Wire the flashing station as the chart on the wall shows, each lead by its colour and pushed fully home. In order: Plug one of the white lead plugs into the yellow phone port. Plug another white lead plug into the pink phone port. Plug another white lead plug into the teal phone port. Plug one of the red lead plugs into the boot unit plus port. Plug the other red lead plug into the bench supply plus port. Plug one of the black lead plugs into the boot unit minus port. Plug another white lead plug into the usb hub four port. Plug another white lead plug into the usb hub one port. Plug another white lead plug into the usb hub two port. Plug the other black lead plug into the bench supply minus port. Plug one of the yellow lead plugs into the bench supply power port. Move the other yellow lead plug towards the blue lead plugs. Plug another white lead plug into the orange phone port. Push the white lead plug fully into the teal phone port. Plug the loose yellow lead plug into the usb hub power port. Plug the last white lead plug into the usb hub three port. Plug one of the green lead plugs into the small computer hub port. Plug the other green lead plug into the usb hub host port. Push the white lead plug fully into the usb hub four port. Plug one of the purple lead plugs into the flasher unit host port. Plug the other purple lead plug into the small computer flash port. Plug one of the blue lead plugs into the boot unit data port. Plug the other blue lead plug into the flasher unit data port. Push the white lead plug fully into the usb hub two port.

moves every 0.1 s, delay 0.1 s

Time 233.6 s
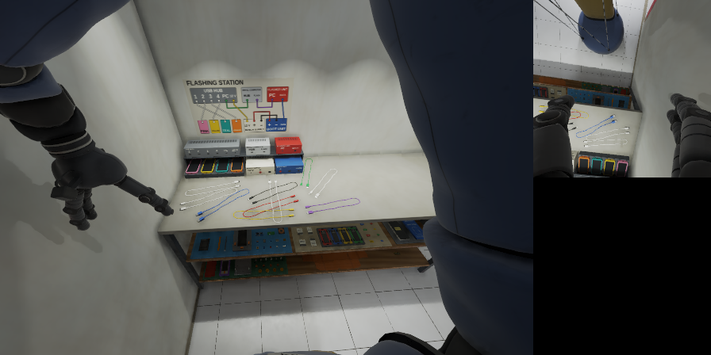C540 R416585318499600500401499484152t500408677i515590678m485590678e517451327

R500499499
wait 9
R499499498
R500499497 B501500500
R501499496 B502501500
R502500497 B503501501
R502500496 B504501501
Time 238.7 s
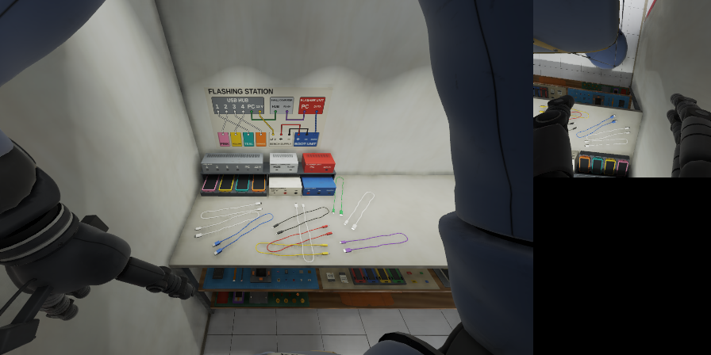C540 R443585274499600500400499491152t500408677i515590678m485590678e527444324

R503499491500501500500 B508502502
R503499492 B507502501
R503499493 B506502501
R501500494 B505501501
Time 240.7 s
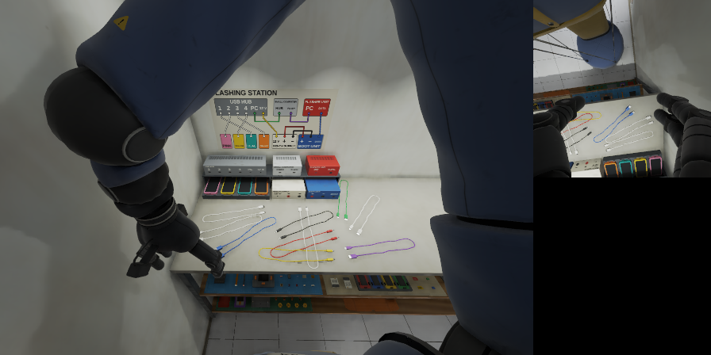C540 R456605299497600499403498523115t500428677i515565678m485565678e538458342

R516532548502515501500t500508500i500488500m500488500e522526525
R516532548502515501500t500509500i500488498m500488498e523527524
R516532547502515501500t500509500i500488493m500488493e523528522
R517531547502515501500t500510500i500488487m500488487e523528520
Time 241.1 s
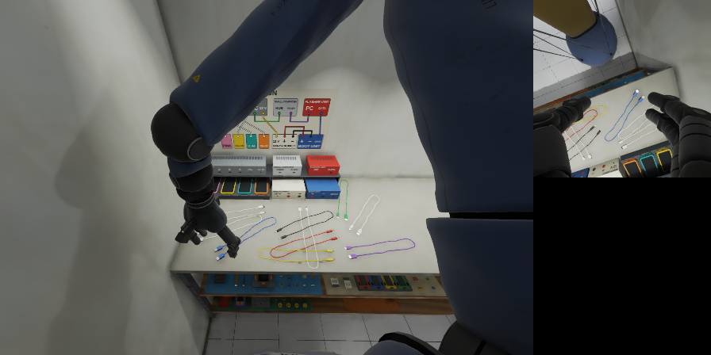C540 R463620320496600501411496545089t500438677i515550678m485550678e548470354

R516531548502515501500t500510500i500487485m500487485e523528520
R516532548502515501500t500510498i500496492m500496492e522529519
R516532548502515501500t500512490i500497495m500497495e520530516
R516531549502515500500t500512486i500498498m500498498
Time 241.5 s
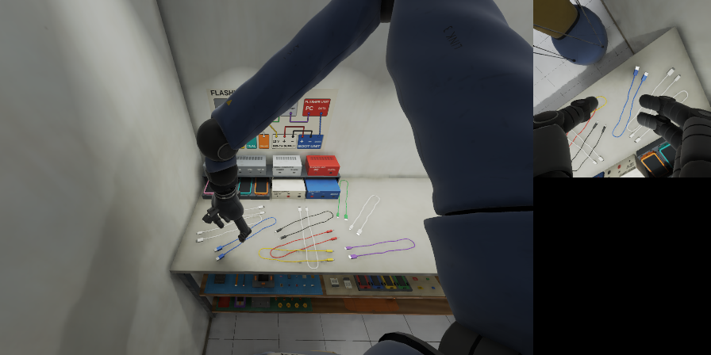C540 R471635341495600502423495564061t500450676i515534662m485534662e558483362

R515531549502515500500t500512485
R515532548503515501500t500509496i500497498m500497498e517529513
R516532548503515501500t500497503i500500499m500500499e516529512
R516531548502515501500t500499499e516530511
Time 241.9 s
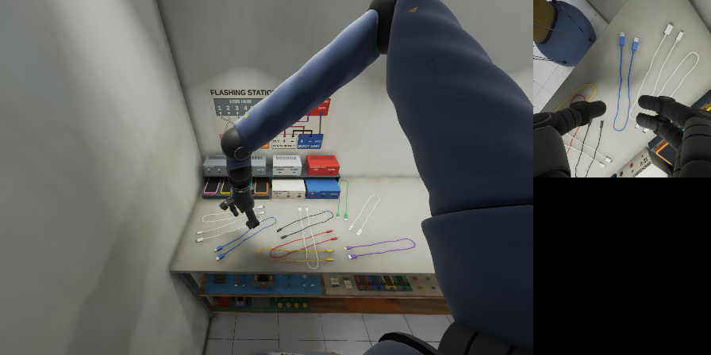C540 R478650363496600505440494579044t500466661i515532660m485532660e566496368

R515531548502515501500t500501496i500500501m500500501e516534511
R514531546503515501500t500507497i500494499m500494499e524550514
R513531543502514500500t500500499i500500501m500500501e533564515
R512529536502511500500t500503497i500499499m500499499e531566512
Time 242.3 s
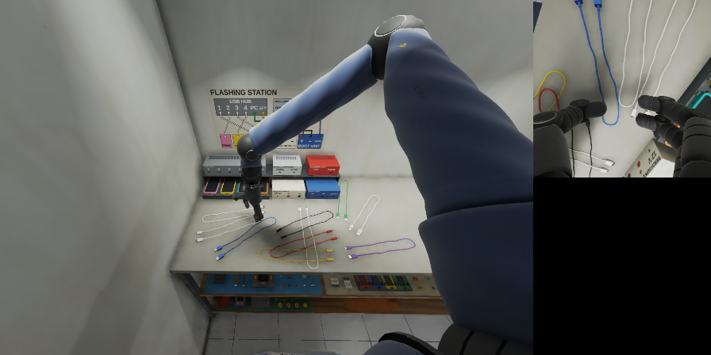C540 R486664384496600507459492591042t500467660i515531660m485531660e574512374

R508524528502509500500t500498499i500503501m500503501e524558508
R505517519502506500500t500499499i500502500m500502500e518546504
R503512512502504500500e513537502
R500505506t500499500e507522501
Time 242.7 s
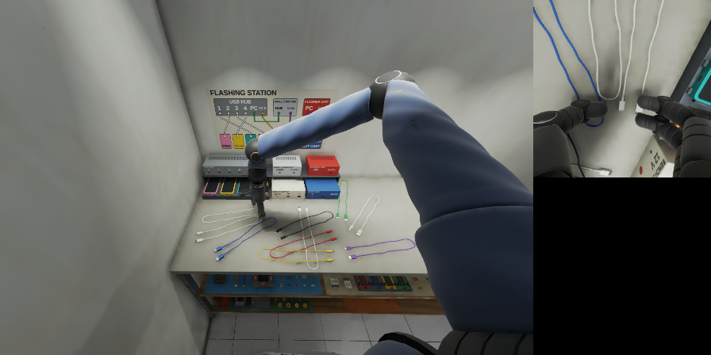C540 R490676397498600508472492596042t500467659i515532660m485532660e584536377

R499500502e504508500
Re500504500
hold
hold
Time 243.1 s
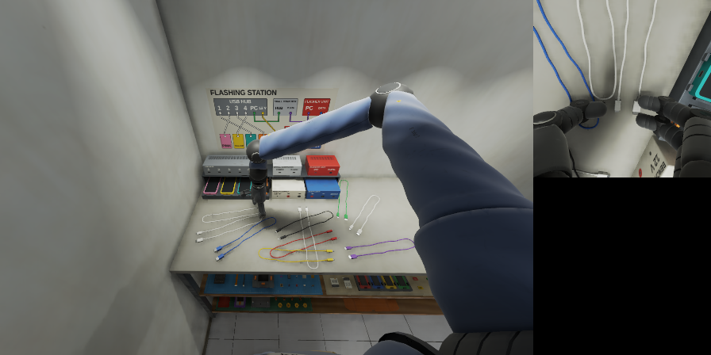C540 R491678399498600509474490596044t500466658i515532660m485532660e586541377

hold
R499498498
R498498498
hold
hold
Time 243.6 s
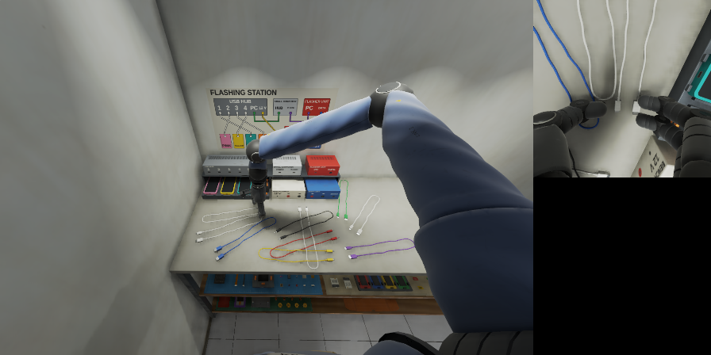C540 R490677399498600510474490596044t500466658i515532660m485532660e586541377

hold
R500499499t500510500i500492500m500492500
R502501499t500513500i500488500m500488500
R503503499i500489500m500489500
R503503499t500501499i500498499m500498499
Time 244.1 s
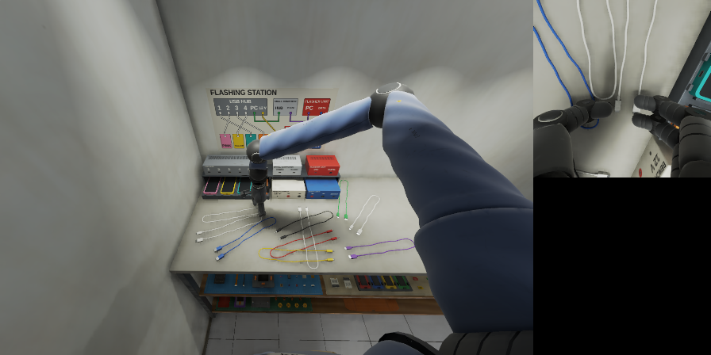C540 R491678399498600510474490596025t500476659i515524660m485524660e587541377

R503503499t500497500i500498500m500498500
R503503499t500499500i500498500m500498500
R502503499t500503501
R502503499t500504498i500497499m500497499
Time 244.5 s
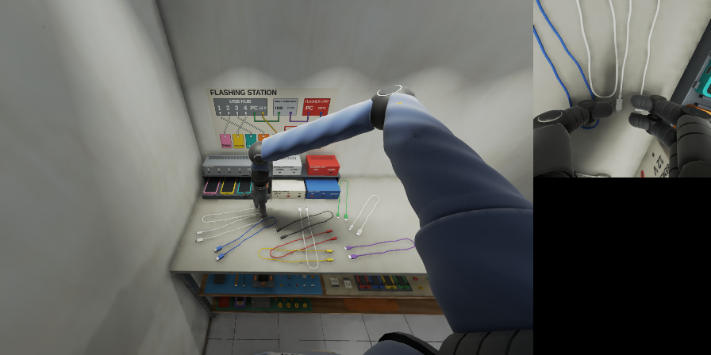C540 R493680399498600509474490596022t500476659i515521660m485521660e588543377

R502503499t500510495i500492497m500492497
R502503499t500501499i500499500m500499500
R502503499t500504499i500497499m500497499
R501504499t500496503i500504502m500504502
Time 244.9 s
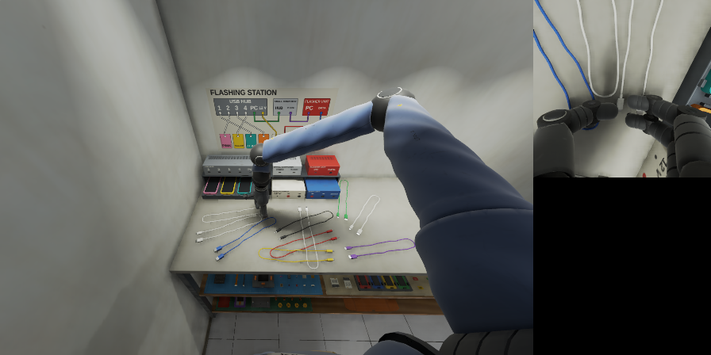C540 R494682399498600509474490596012t500482656i515516659m485516659e589544377

R501504499e501502500
R500504499
R499503499
R499502499
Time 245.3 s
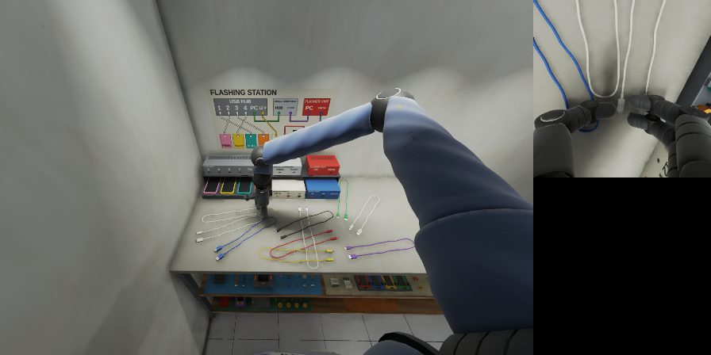C540 R494684399498600509474490596017t500479658i515519660m485519660e589545377

R499501499
hold
R500500499
R500500499
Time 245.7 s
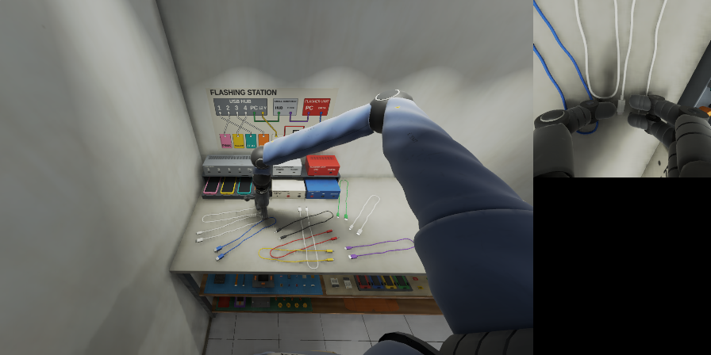C540 R494685399498600510474490596018t500479658i515519660m485519660e588545377

R499500499
R499500499
R499500499
R499500499
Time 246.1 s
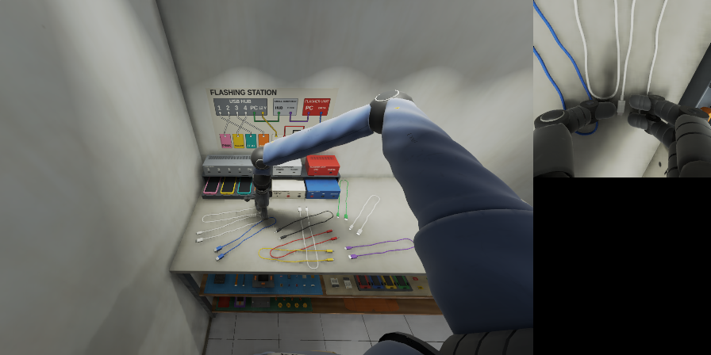C540 R494686399498600509474490596018t500479658i515519660m485519660e588546377

R499500499
R499500499
R500500499
R500500499
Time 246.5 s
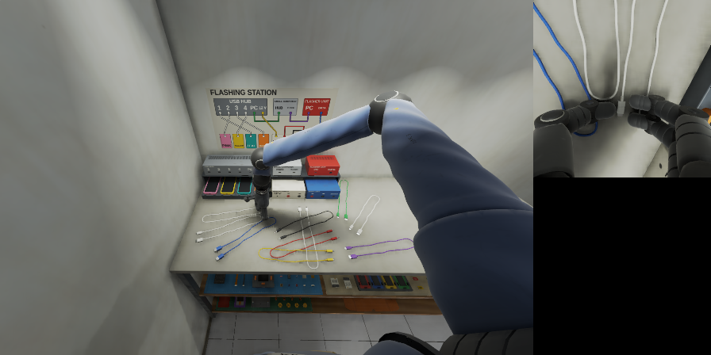C540 R494686399498600509474490596018t500479658i515519660m485519660e588546377

R499500499
R499500499
R499500499
R499500499
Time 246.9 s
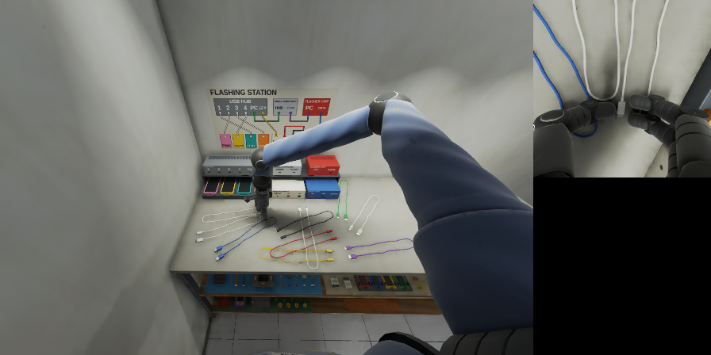C540 R494687399498600509474490596018t500479658i515519660m485519660e588547377

R499500499
R500500499
R500500499
R499501499
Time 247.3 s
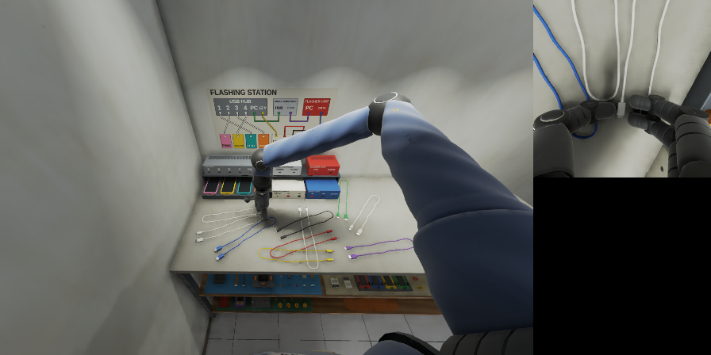C540 R494688399498600509474490596018t500479658i515519660m485519660e588547377

R499499499
hold
hold
Rt500500501
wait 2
R499499499
R497499498
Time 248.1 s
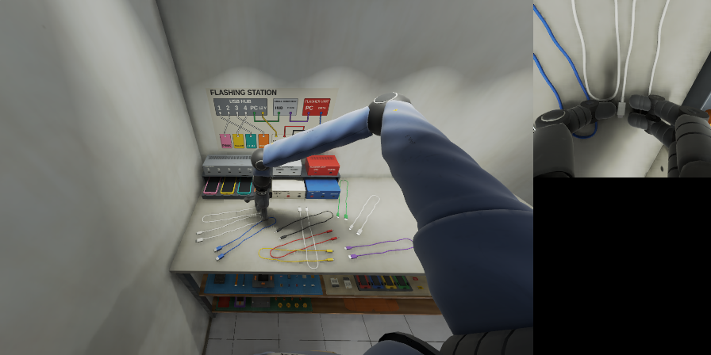C540 R494688399498600509474490596017t500479659i515519660m485519660e588547377

R494499497
R493499497t500499500
R493499497
R493499497501499501500
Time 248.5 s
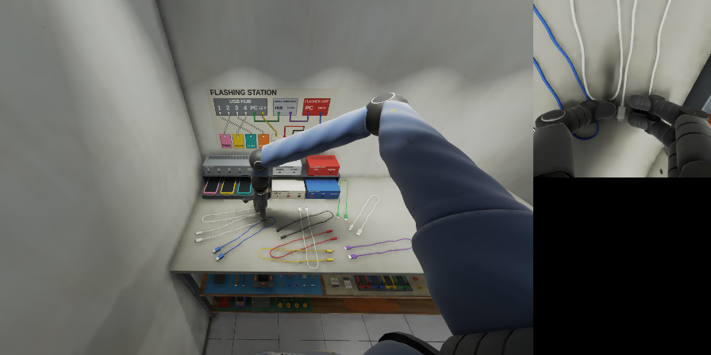C540 R492688398498600509474490596018t500479659i515519660m485519660e587548378

R494500497500499501500
R496500498495500499500t500503499i500498499m500498499
R498500500491501497500t500505498i500496498m500496498
R498499500493500498500t500508496i500494497m500494497
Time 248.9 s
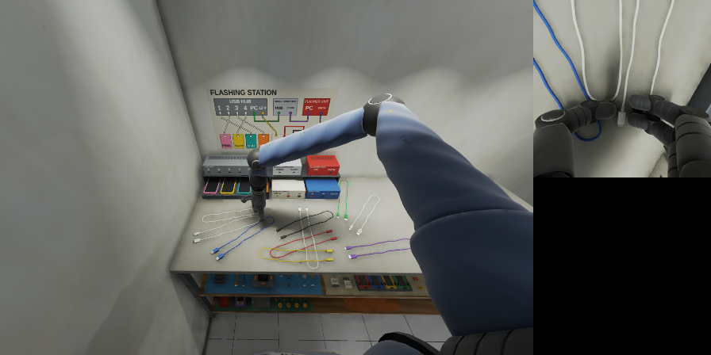C540 R490688398498600505473495596015t500480658i515519660m485518659e585548378

R499499499497500499500i500495498m500495499
Rt500497502i500502502m500502503
Ri500499503
Ri500498502m500503502
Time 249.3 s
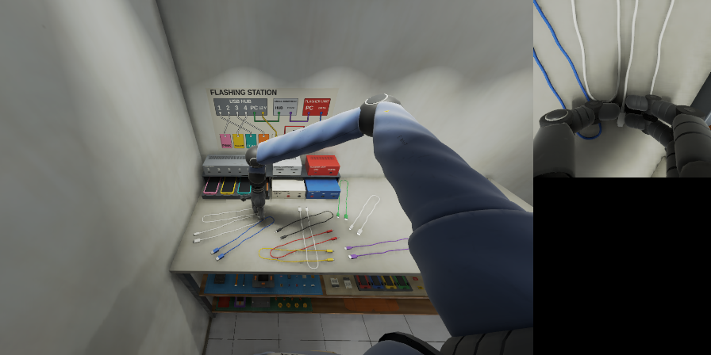C540 R490688398500600500473500596008t500484657i515515659m485515659e583549379

Ri500496500
Ri500495500
Ri500495500
Ri500495500
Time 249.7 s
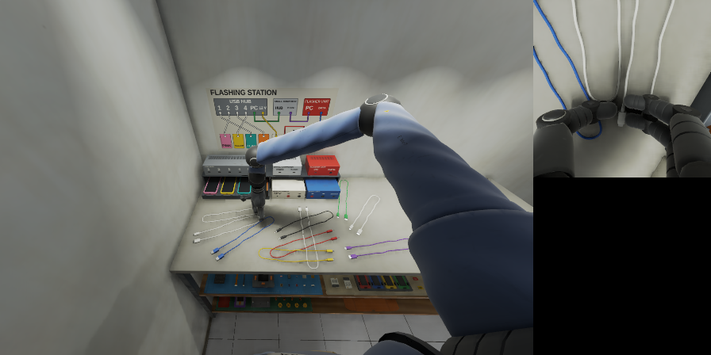C540 R490688398500600500473500596009t500481658i515511660m485515659e583549379

Ri500495500
Ri500495500
Rt500501500i500498500m500501501
Rt500505499i500498499m500498500
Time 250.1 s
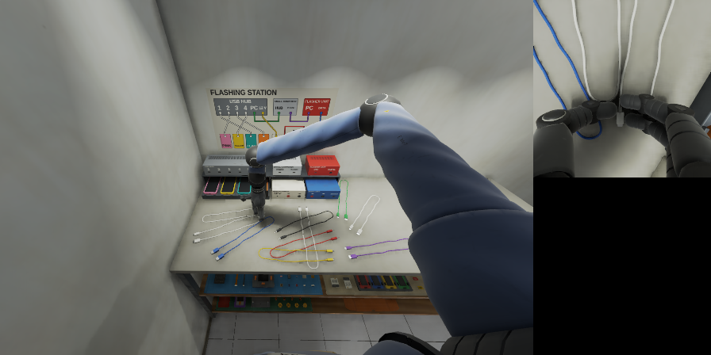C540 R490688398500600500473500596006t500481658i515505660m485515659e583549379

Rt500509497i500496497m500495499
Rt500511495i500494496m500493498
Ri500494497m500493498
Rt500507496i500493497
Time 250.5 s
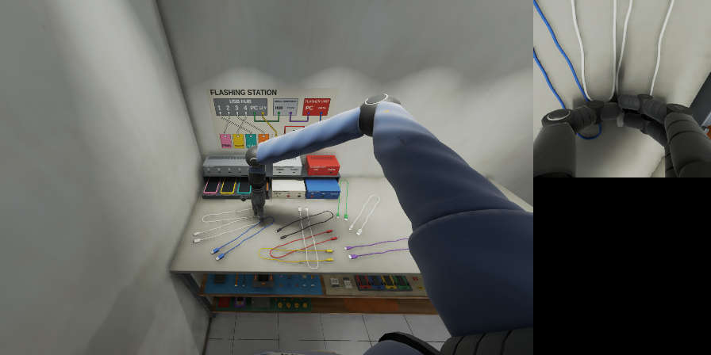C540 R490688398500600500473500596000t500487657i515504659m485512659e583549379

Rt500508496m500493497
Ri500493496m500493497
hold
Ri500493496
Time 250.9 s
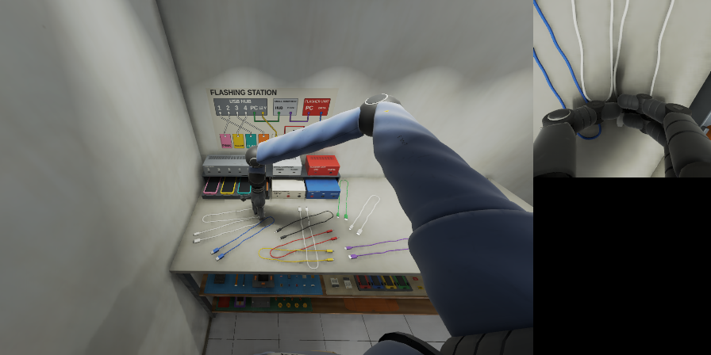C540 R490688398500600500473500596000t500488658i515502659m485512659e583549379

Rt500508495
hold
Rt500504497i500499498m500497498
Rt500496500i500511500m500504500
Rt500490501i500518501m500509501
Rt500489502i500518501m500510502
Rt500493501i500511501m500510502
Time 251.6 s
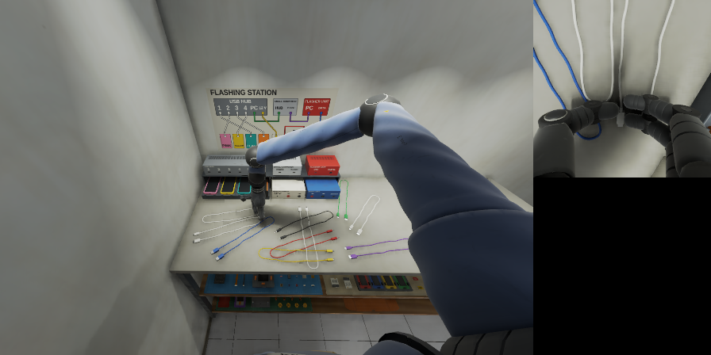C540 R490688398500600500473500596011t500481658i515515660m485516659e583549379

Ri500504500m500508501
Rm500506501
Rm500504501
hold
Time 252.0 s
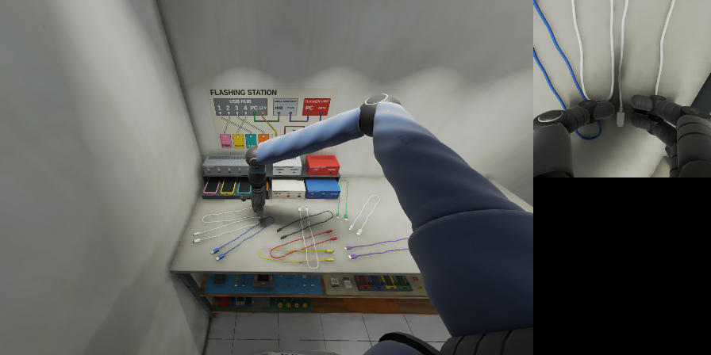C540 R490688398500600500473500596023t500477659i515522660m485524660e583549379

Rm500501501
hold
Rm500500501
hold
R499500498502499500500m500499501
R499500498504497501500
R500500498504497501500m500499501
